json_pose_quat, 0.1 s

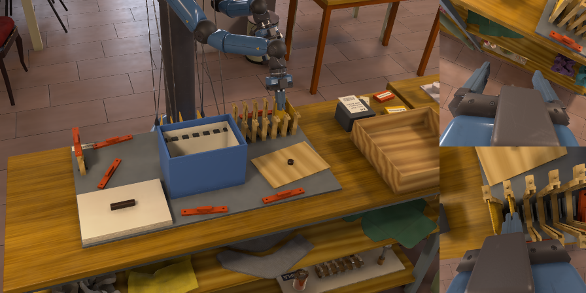R 695 20 119, 43 -11 -90, -26 -97 0, 2. L 392 216 142, 64 0 -77, 0 -100 0, 94. Base. Camera 1832 -1006 1200, -64 42 -65, 53 85 2
{"right": {"position": [0.695, 0.020, 0.119], "rotation": [0.030, 0.966, -0.126, 0.226], "gripper": 0.002}, "left": {"position": [0.392, 0.216, 0.142], "rotation": [0.000, 0.940, 0.000, 0.342], "gripper": 0.094}, "base": [0.000, 0.000, 0.000]}

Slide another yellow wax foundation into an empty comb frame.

{"right": {"gripper": 0.013}}
